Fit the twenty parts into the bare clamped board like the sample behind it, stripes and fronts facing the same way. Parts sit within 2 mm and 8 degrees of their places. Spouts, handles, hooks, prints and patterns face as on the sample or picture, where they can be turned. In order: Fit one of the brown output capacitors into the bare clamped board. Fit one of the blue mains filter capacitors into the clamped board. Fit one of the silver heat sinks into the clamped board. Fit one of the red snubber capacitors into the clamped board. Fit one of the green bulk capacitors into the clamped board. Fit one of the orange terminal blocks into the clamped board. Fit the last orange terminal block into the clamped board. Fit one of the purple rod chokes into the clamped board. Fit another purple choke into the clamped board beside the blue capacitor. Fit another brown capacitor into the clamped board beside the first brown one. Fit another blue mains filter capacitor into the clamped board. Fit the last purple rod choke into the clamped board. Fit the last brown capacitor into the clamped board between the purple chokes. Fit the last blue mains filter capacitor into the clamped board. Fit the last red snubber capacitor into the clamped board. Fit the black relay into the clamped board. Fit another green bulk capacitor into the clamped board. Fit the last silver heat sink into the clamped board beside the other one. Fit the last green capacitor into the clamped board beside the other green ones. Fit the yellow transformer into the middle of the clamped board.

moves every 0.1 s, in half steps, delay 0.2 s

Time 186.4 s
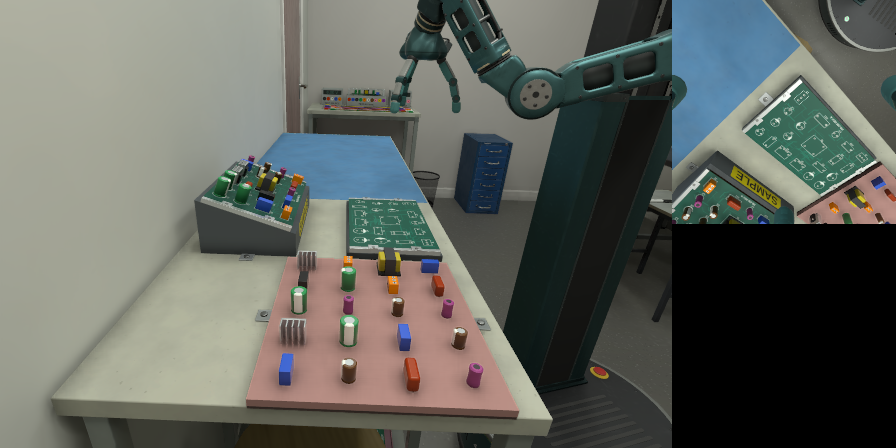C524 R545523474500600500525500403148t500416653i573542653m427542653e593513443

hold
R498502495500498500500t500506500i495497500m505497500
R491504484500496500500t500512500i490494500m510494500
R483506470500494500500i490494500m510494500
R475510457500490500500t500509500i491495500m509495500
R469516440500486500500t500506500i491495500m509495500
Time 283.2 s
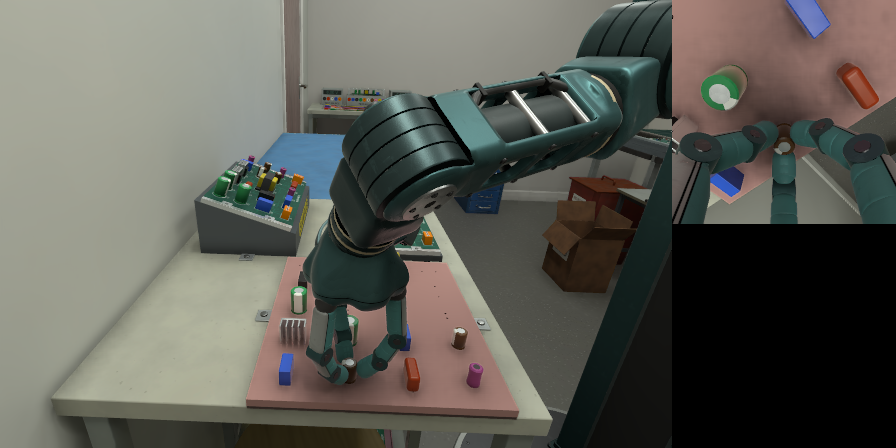C524 R503574329500600499531499405013t500486653i512507654m486508653e566499342

R500492500t500506497i493496496m508495496
R500476502
R501462508500508502500
R503450520501522504500i493496496
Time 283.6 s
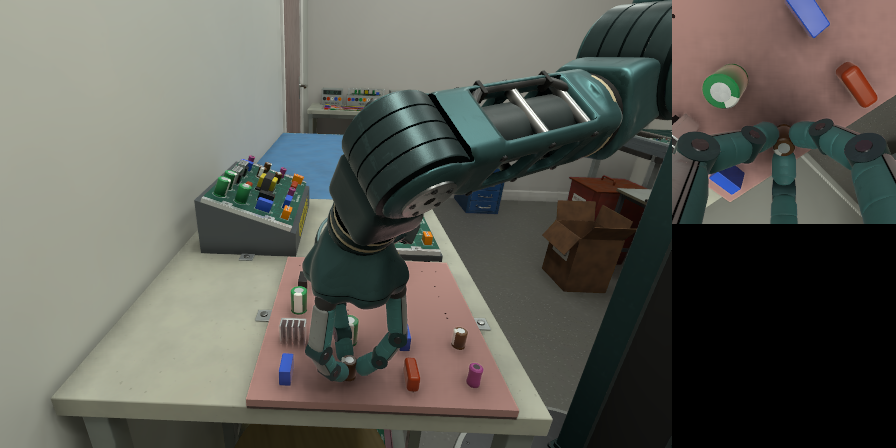C524 R503573329500600499531499405012t500486652i512507652m487508652e566500342

R507450535495538509500
R511462547490552517500t500507497i492495496m509495496
R512478555487562526500i491495495m510494495
R512492561482566533500t500508496i490494494
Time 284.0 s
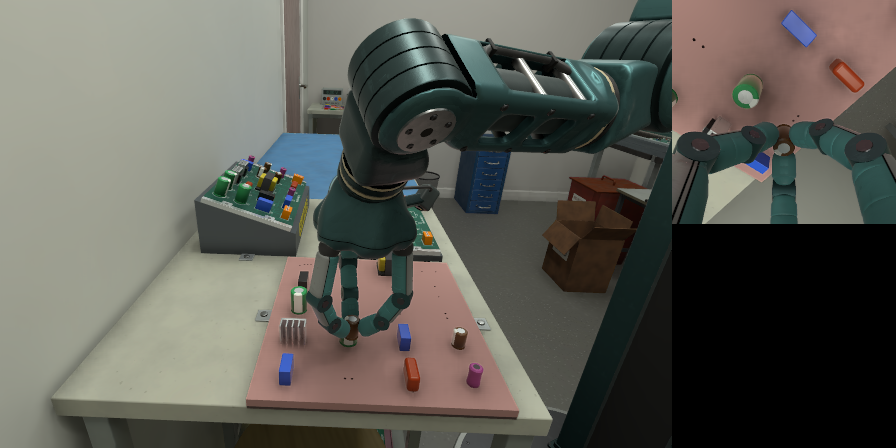C524 R504562334494600497510498401012t500486652i512507652m487508652e569503345

R514500561479566537500m510494494
R514502561477564537500
R514502561474564534500m510493494
R513502563472566530500
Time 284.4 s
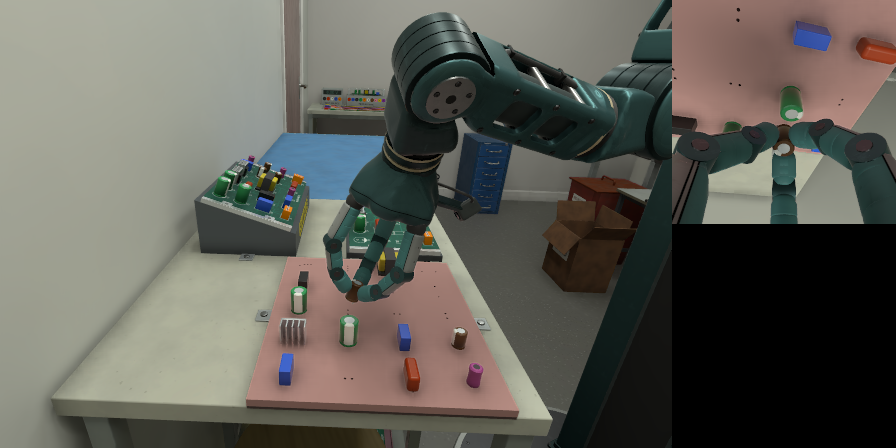C524 R507561349462592493460477411011t500487652i512507652m487507652e583513357

R511502565469566526500
R511502567467566523500
R513500569466568517500
R513500569463568513500
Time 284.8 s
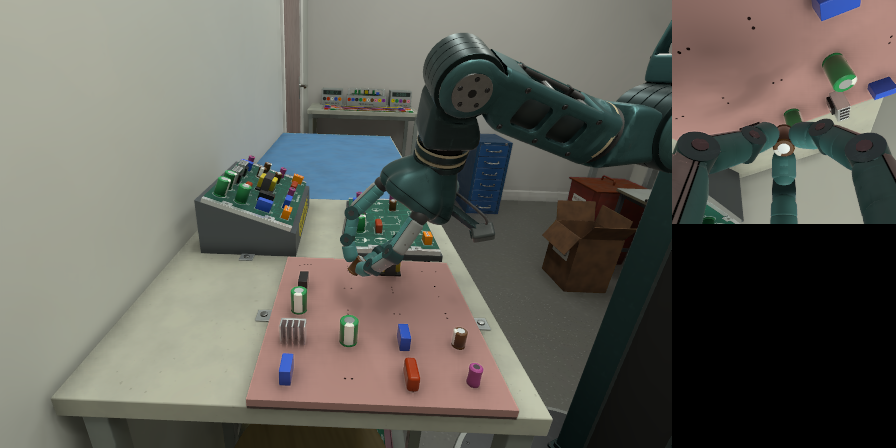C524 R509561363441581497431448449011t500487652i512507652m487507652e595517364

R512502571463568509500
R510500571463568507500
R512500571460568505500
R512500571460568503500
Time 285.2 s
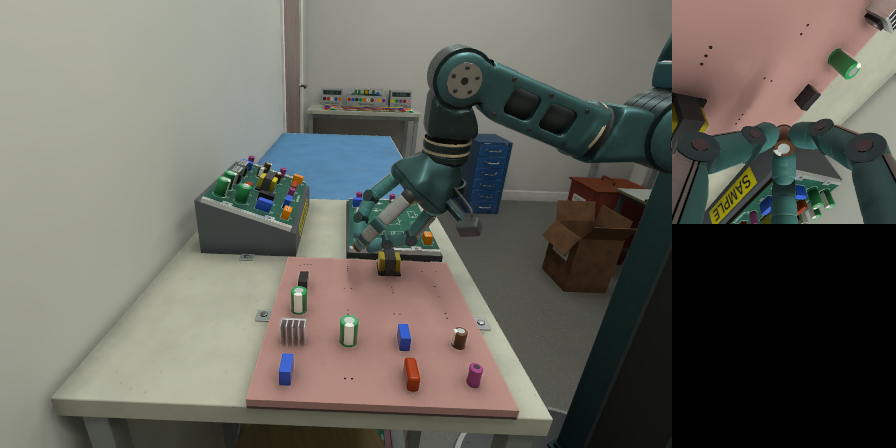C524 R511561377436577506423436498011t500487652i512507652m487507652e598518368

R510500571462568501500
R510500571463568497500
R510500569463568493500
R507498568462568491500
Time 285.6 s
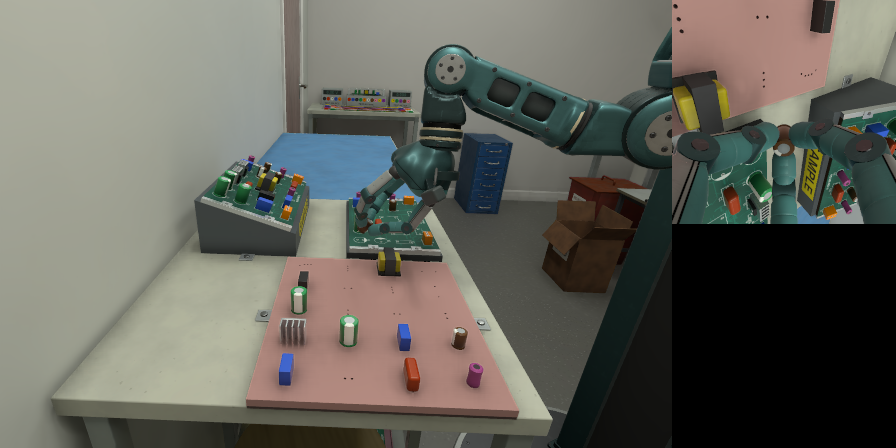C524 R514561393441579516438443554011t500487652i512507652m487507652e598518372

R509498567464568485500
R509498565465566479500
R506498562464564477500
R504498562466566472500
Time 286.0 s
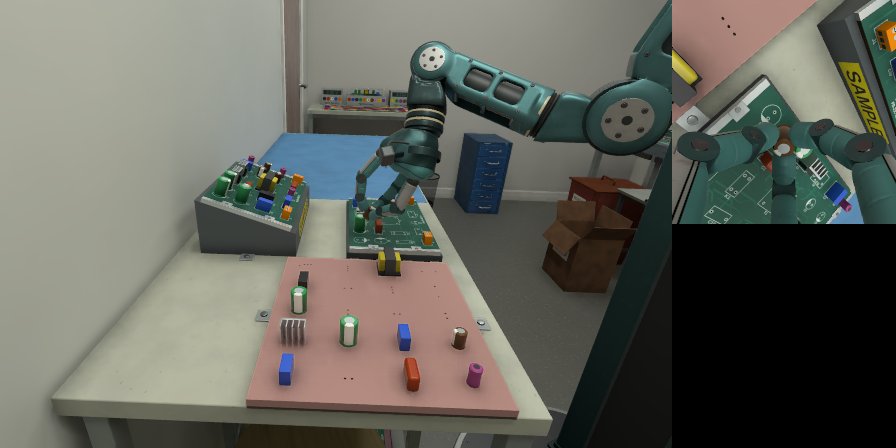C524 R516561410461590518478472594011t500487652i511507652m487507652e590515382

R506498562470566470500
R506500562474566469500
R509500563476570475500m510493494
R509498565483574482500m510493494
